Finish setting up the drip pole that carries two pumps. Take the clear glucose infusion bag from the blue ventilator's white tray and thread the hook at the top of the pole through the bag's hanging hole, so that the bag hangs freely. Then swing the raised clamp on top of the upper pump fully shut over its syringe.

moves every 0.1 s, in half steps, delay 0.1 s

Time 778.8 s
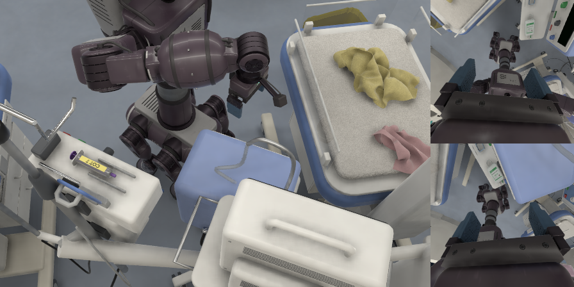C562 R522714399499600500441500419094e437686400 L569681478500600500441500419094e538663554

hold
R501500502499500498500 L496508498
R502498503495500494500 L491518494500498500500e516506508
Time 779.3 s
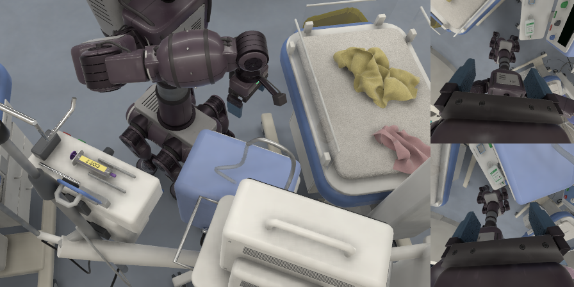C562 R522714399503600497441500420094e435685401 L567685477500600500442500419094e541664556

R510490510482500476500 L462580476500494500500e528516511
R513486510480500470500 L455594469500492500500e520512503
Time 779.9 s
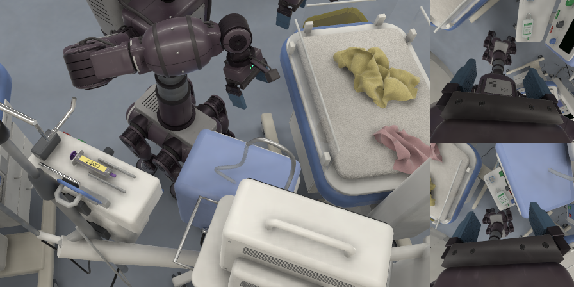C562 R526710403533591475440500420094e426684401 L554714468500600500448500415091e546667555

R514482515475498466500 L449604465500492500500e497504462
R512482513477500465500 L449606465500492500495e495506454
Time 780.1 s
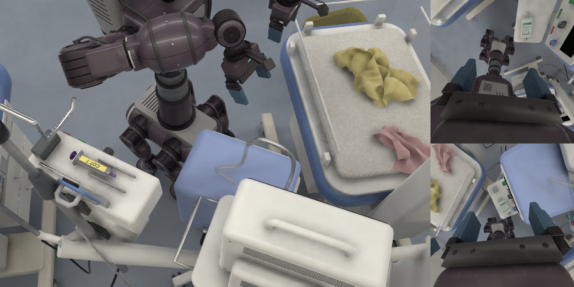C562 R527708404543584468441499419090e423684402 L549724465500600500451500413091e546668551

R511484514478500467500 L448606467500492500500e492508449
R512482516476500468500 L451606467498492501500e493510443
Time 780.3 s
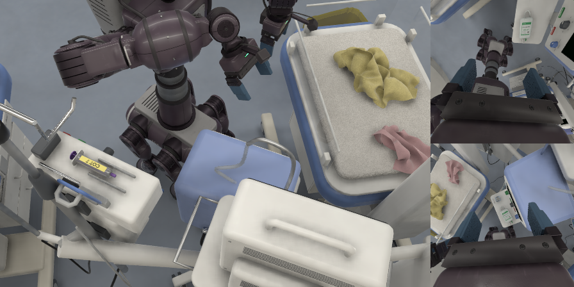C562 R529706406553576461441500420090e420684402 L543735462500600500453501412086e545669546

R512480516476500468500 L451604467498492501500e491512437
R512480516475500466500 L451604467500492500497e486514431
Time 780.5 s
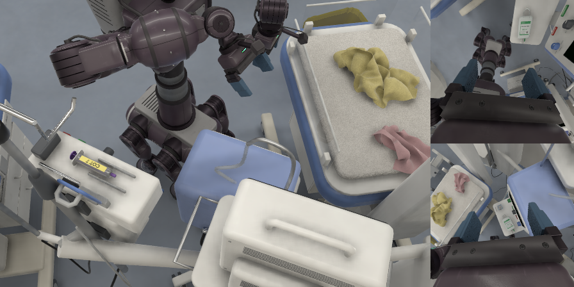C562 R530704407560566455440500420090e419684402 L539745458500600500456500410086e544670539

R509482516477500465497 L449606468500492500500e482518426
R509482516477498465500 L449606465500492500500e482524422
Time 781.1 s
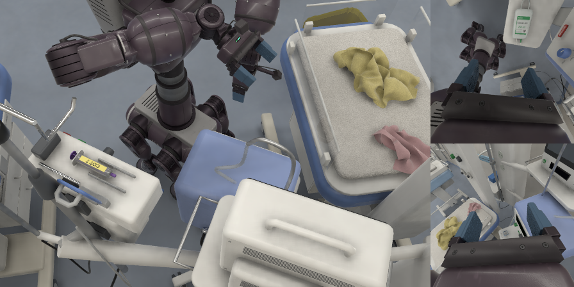C562 R533698412577528443441500420087e417684402 L523777448500600500463500407083e537678515

R506482515477500469500 L449606465500492500500
R508482514481500472500 L451604467498492501500
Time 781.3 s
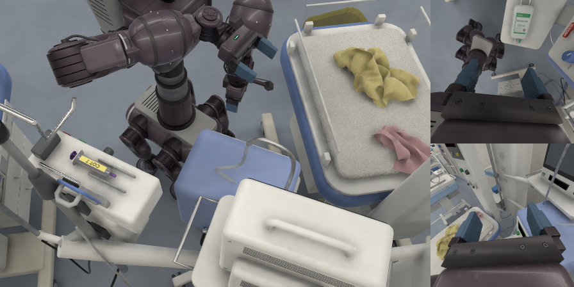C562 R534696413580515441441500420087e418684402 L518788445500600501466501406080e533683506

R506488511486500481500 L462580476498494501500e483550440
R502494506493500490500 L480540487e517536475
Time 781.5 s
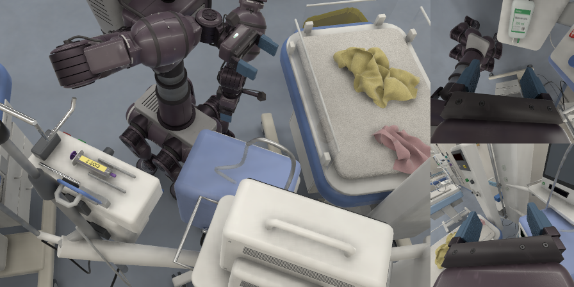C562 R534695415580505441441500420087e420684402 L514797442500600501468500405079e531688499

Le544528499
Le559528509
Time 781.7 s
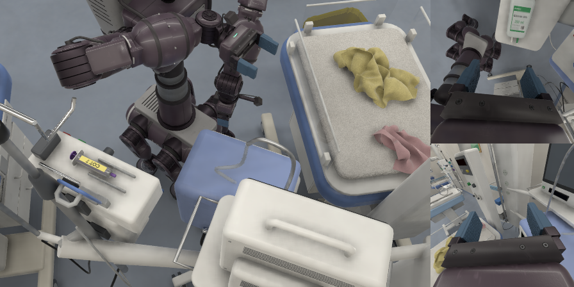C562 R534695415580504441441500420087e420684402 L513798441500600500469500405079e535691499

L501498502500500500500e560532510
Le559538509
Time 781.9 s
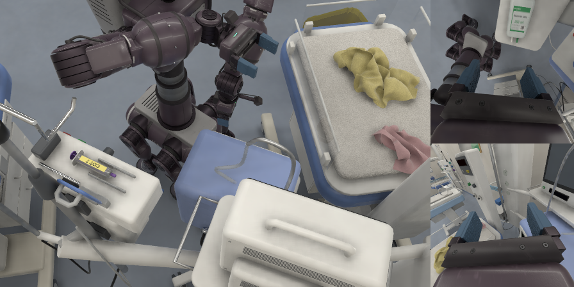C562 R534695415580504441441500420087e420684402 L513798442500600500469500405079e540694500

Le559542509
L499504498e556548505
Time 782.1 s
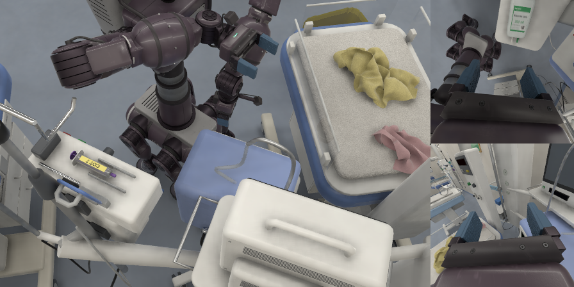C562 R534695415580504441441500420087e420684402 L513798442500600500469500405079e546698501

R501498502498500497500 L483536488500496500500e535566479
R501498502495500494500 L464578475500494500497
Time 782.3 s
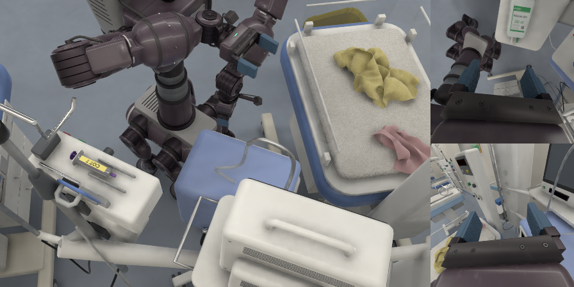C562 R534694415580503441441500420087e420684402 L513800441500600500470500405079e551704500

R502498499 L451604467500492500500e476582433
R499498498 L451608464500492500500e474594435
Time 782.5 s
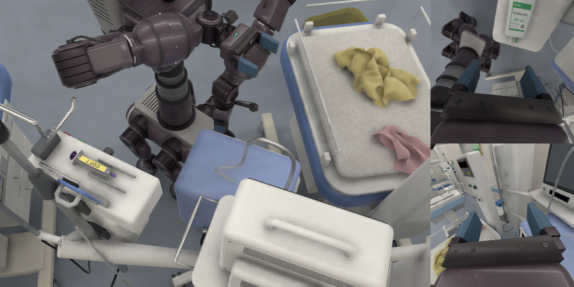C562 R535694415580500441441500420087e421684402 L508811437500600501472501404076e548712493

L459608468e483602448
L466612471498496501500e487610455
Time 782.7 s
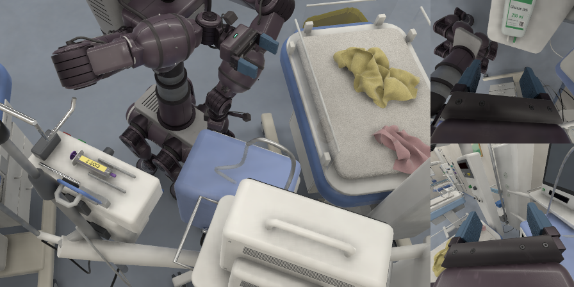C562 R534694415580500441441500420087e421684402 L503821434500600501474501403076e546722488

L476616471e481606462
L482618469e482614469
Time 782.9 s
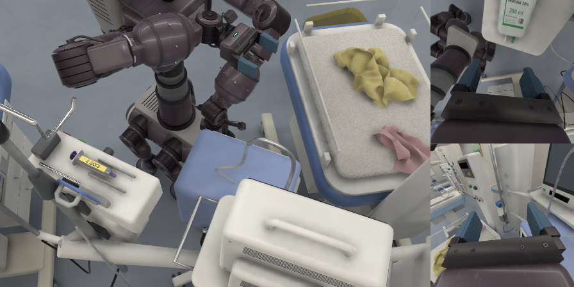C562 R535694415580500441441500420087e421685402 L500833431499600501475500403076e545734483

L487614472e485618479
L488612477e485622486
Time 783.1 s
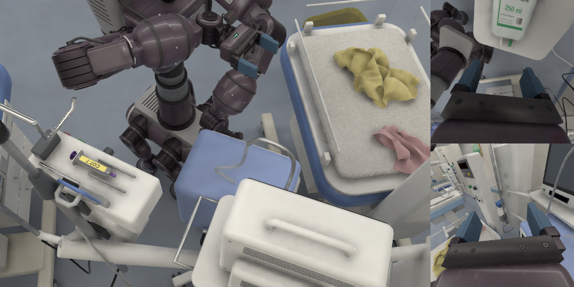C562 R534694415580500441441500420087e421684402 L499844428500600501475501403076e543746481

L495604479e488616497
L496592481e490606503
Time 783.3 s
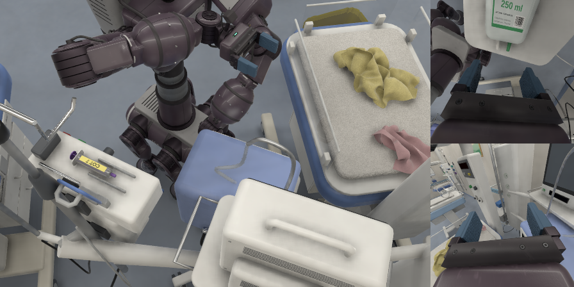C562 R535694415580500441441500420087e421684402 L498855426500600501475500403076e541757480

L497572490e494588509
L498550497e493560508
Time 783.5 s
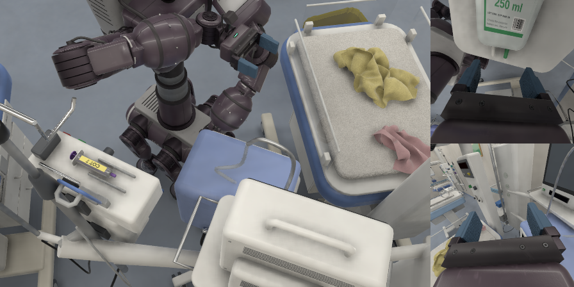C562 R535694415580500441441500420087e421685402 L497863425499600501475501403076e541767481

L502526499e496528505
hold
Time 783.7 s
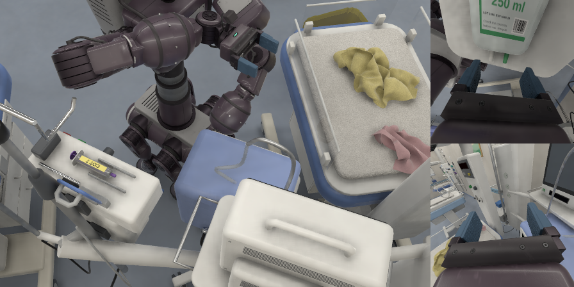C562 R534694415580500441441500420087e421684402 L498866425500600500475500403076e540770482

hold
hold
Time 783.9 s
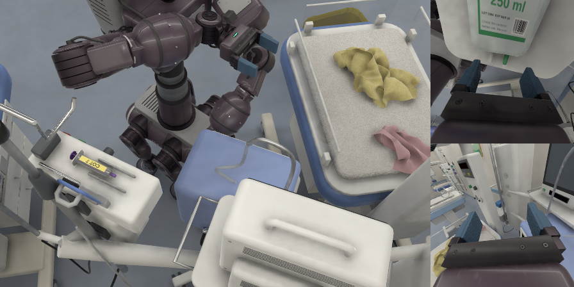C562 R534694415580500441441500420087e421684402 L498866425500600500475500403076e540771482

hold
L499510508
L497522512
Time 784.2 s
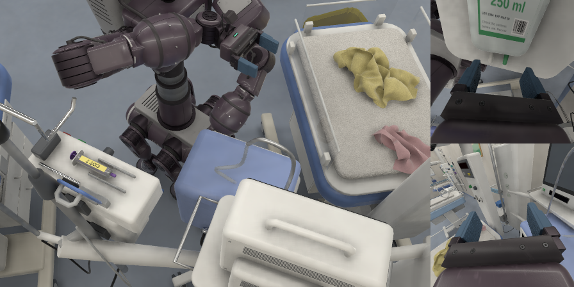C562 R534694415580500441441500420087e421684402 L498866425500600500475500403076e540771482

L495534514
L497536510e498534507
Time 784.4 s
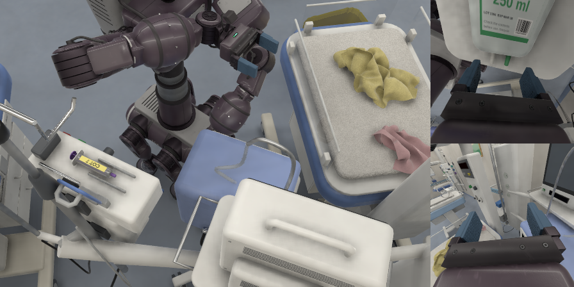C562 R534694415580500441441500420087e421684402 L497869426500600500475500403076e540773482

L499526506e500530507
hold
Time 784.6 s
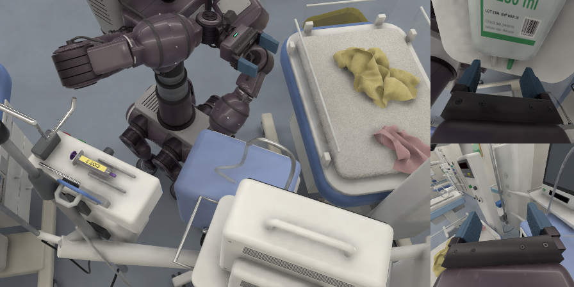C562 R534694415580500441441500420087e421684402 L497873427500600500475500403076e540776483

hold
hold
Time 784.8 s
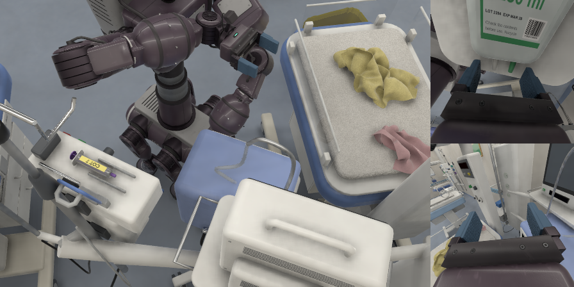C562 R535694415580500441441500420087e421684402 L497873427500600500475500403076e540776483

hold
L500504500
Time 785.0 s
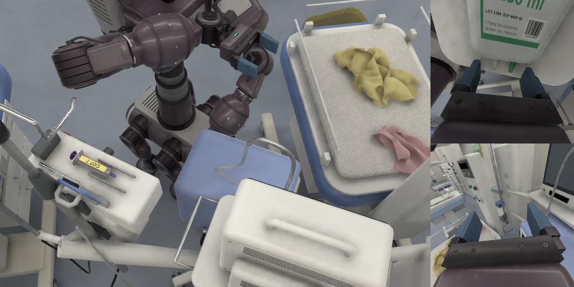C562 R534694415580500441441500420087e421684402 L497873427500600500475500403076e540776483

L500508500
L500512500
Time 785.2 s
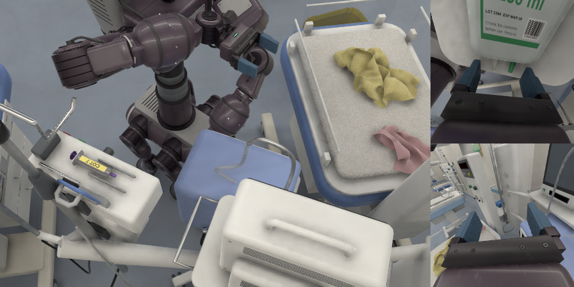C562 R535694415580500441441500420087e421684402 L497874427500600500475500403076e540777483

L499512498e499518506
L499512498e502524509
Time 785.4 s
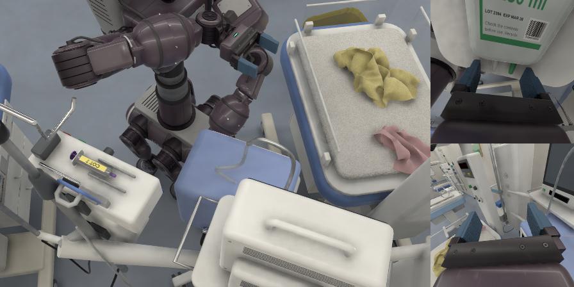C562 R534694415580500441441500420087e421684402 L497875427500600500475500403076e539778483

L498512501e503526510
L501512502e500520507
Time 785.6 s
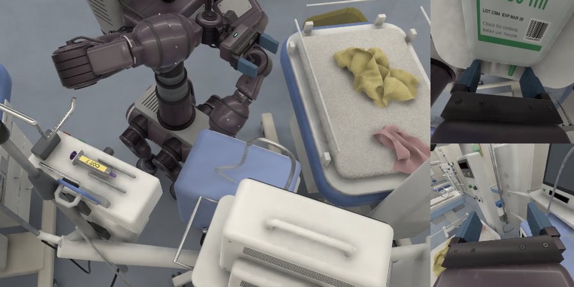C562 R535694415580500441441500420087e421684402 L497876427500600500475500403076e540781484

L500514500
L500500500
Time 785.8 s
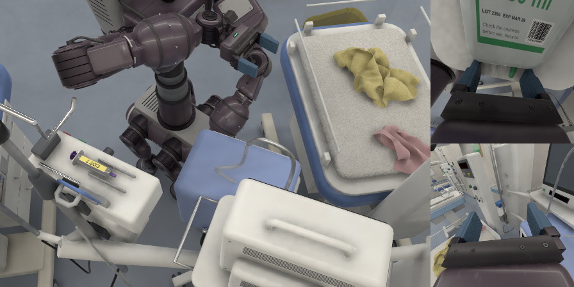C562 R534694415580500441441500420087e421684402 L497877427500600500475500403076e539782485

hold
hold
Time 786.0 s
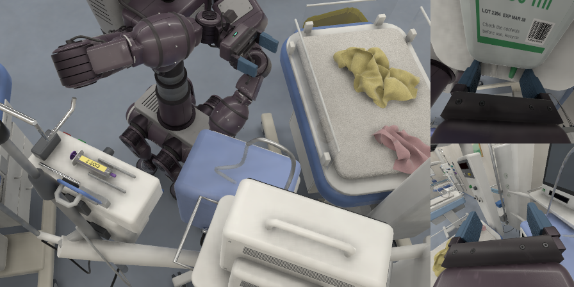C562 R534694415580500441441500420087e421684402 L497877428500600500475500403076e540782485

hold
hold
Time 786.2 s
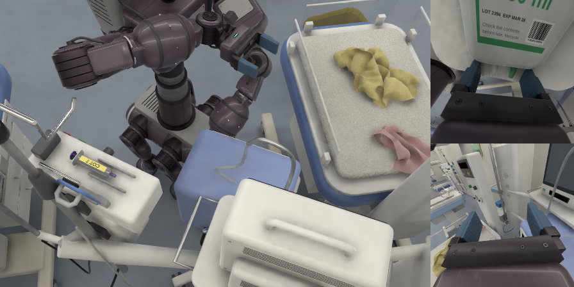C562 R535694415580500441441500420087e421684402 L497877427500600500475500403076e540782485

hold
L506500498
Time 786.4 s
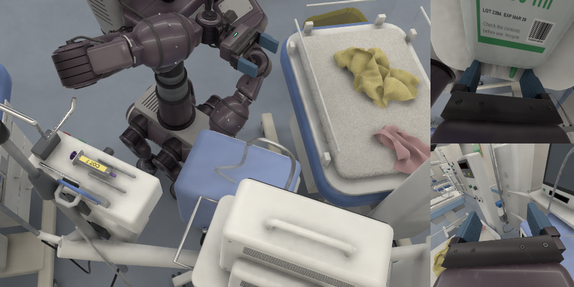C562 R534694415580500441441500420087e421684402 L497877428500600500475500403076e540782485

L512500496
L515500496
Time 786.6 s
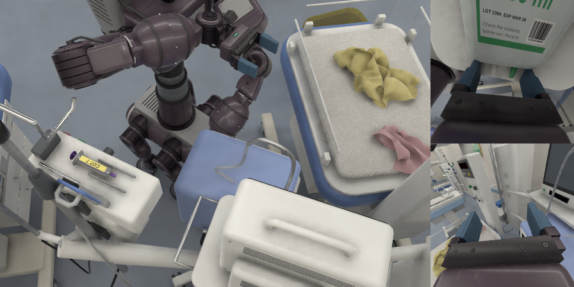C562 R534694415580500441441500420087e421684402 L497877427500600500475500403076e540782485

L512500496500500500460
L508500497500500500460
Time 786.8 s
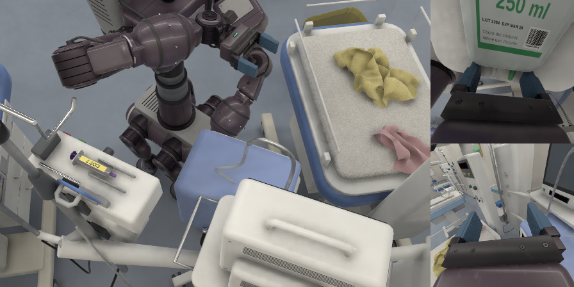C562 R534694415580500441441500420087e421684402 L499877427500600500475500403076e541782485

L504500499500500500460
hold
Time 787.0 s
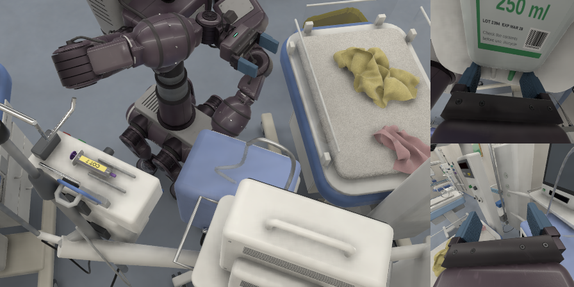C562 R534694415580500441441500420087e421684402 L499877427500600500475500403076e541782485

L500500500500500500460
L499500498500500500460
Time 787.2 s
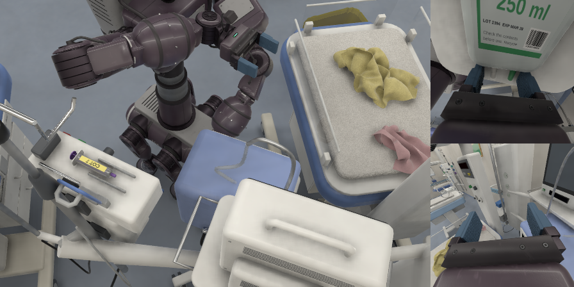C562 R534694415580500441441500420087e421684402 L500877427500600500475500403049e541782485

L499500498500500500460
L498500501500500500490
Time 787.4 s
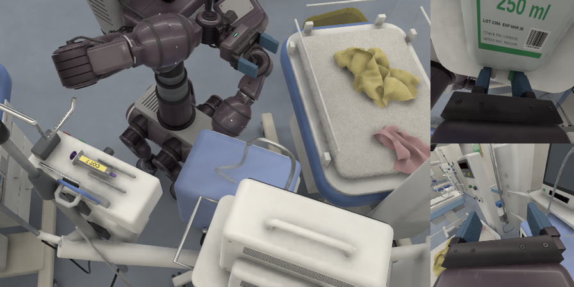C562 R534694415580500441441500420087e421684402 L500877427500600500476500403040e541782485

L498500501500500500490
L500500500500500500490
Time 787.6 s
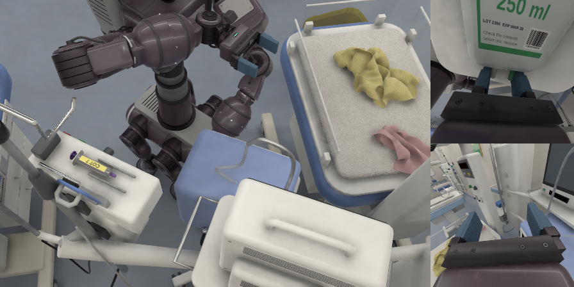C562 R534694415580500441441500420087e421684402 L500877427500600500476500403039e541782485

hold
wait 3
L501494502
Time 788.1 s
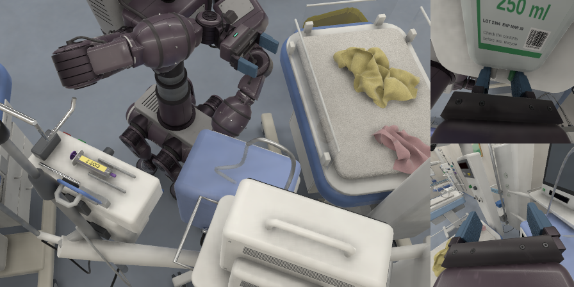C562 R534694415580500441441500420087e421684402 L500877427500600500476500403039e541782485

L505484504
L512468503499502498500
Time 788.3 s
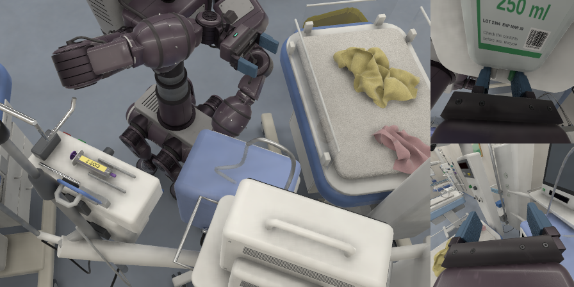C562 R534694415580500441441500420087e421684402 L500876427499600500476500403039e542781486

L518452504499506496500
L526436508497512492500
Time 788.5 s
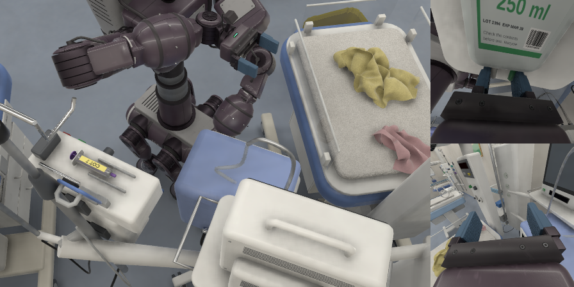C562 R535694415580500441441500420087e421684402 L502872427500600500474500403039e544778486

L533426511496520491500
L542420513495526486500
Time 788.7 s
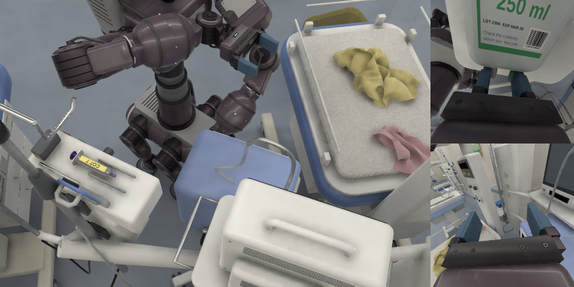C562 R534694415580500441441500420087e421684402 L505864428503600498468499405039e548771486

L546418515492532483500
L546418515491534482500
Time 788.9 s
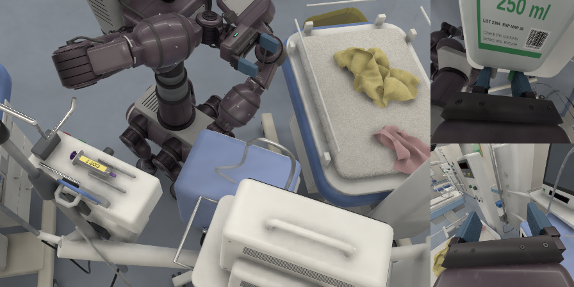C562 R535694415580500441441500420087e421684402 L509856430507600495458499409039e552763487

L546422515488534481500
L545424514486534481500
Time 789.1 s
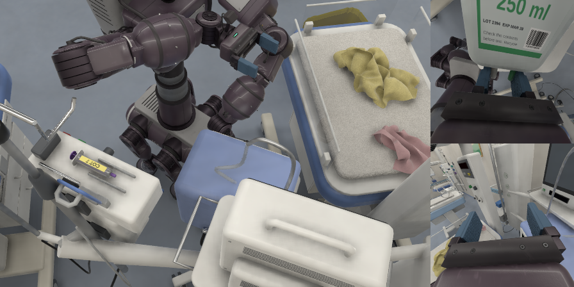C562 R534694415580500441441500420087e421684402 L514848431512599490447498415039e556754489

L544426512483532478500
L543426511482532479500
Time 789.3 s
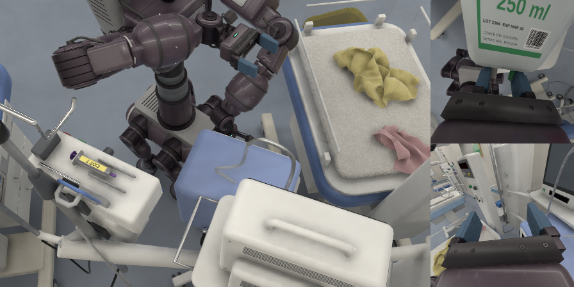C562 R535694415580500441441500420087e421684402 L518841433518597483437498422039e559746491

L540428510482532479500
L542426509480532480500e518422531
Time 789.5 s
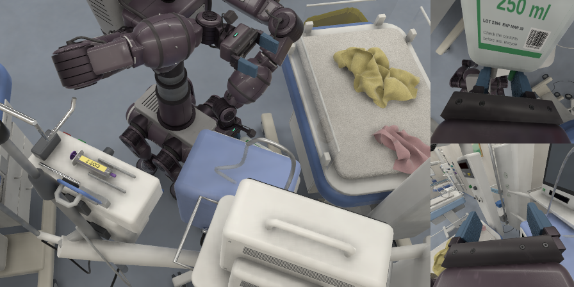C562 R534694415580500441441500420087e421684402 L522834434522594475429498430039e561739494

L540426507480530480500
L538426504478530481500
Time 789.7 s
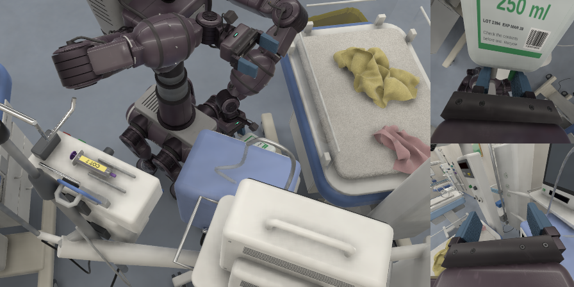C562 R535694415580500441441500420087e421685402 L526826434525591466421498438039e563731498

L536426501478530484500
L534426495475530486500
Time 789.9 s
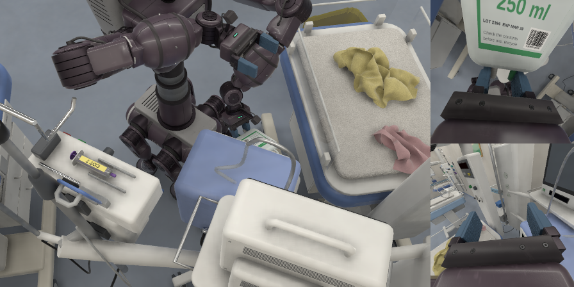C562 R534694415580500441441500420087e421685402 L530819435526586457415499447039e566725502

L530426490474532489500
L528426487474532489500
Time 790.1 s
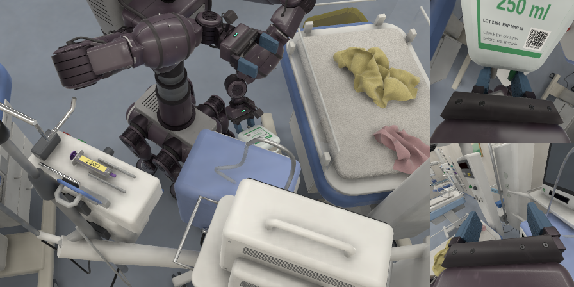C562 R535694415580500441441500420087e421685402 L533812434524581447410498457039e569721508

L526424485473530490500
L525424484473530490500e528474559
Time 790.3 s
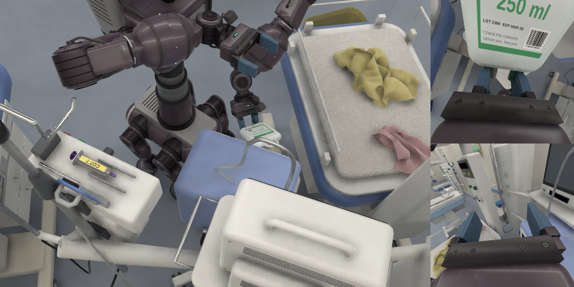C562 R534694415580500441441500420087e421685402 L535804432520575437405498468039e572717514

L527424483471530491500e526478558
L524424482472532493500
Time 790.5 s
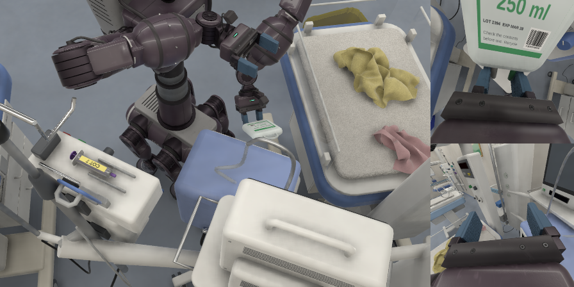C562 R535694415581500441441500419087e421684402 L538796430515569429402499478039e574715519

L522426483472532496500
L522424479472532499500e539518566
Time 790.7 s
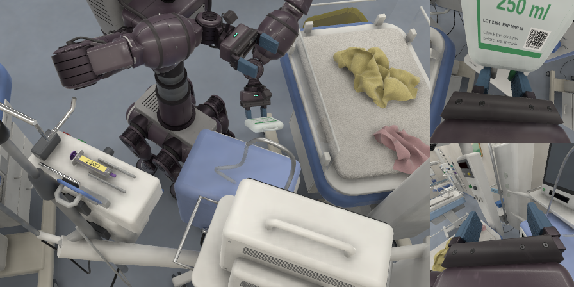C562 R534694415580500441441500420087e421685402 L540789429508562422401499490039e577714525

L522424479473530500500e545544564
L521424477472530503500e544550562
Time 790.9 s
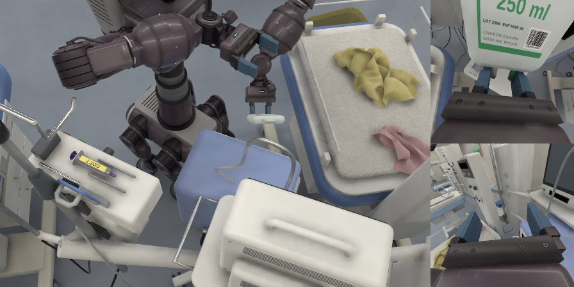C562 R534694415580500441441500419087e421684402 L542782427499555416400499501039e581717532

L522422476471530504500e537550553
L519424476471532504500e529550543
